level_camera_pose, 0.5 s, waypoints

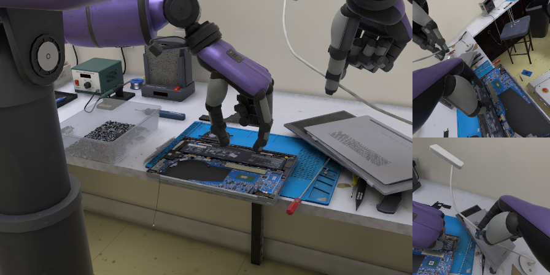R 269 340 957, -26 95 14, 59 5 80, 0, tips 24 71 217, 30 93 219, 11 79 110, -18 75 98, -39 73 89. L 68 499 999, 1 100 2, -91 0 41, 35, tips 26 -39 218, 26 -125 220, 11 -76 130, -17 -70 116, -38 -68 104. Camera 577, -1 44 90, 100 3 0
R567585489474595514559505580000t500500500i500500500m500500500r500500500l500500500 L517625500501600502409500541035t500500500i500500500m500500500r500500500l500500500

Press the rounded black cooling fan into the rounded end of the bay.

Rt500510497i501490497r500501499l501499500 L504629538500600500409500542036r499500500
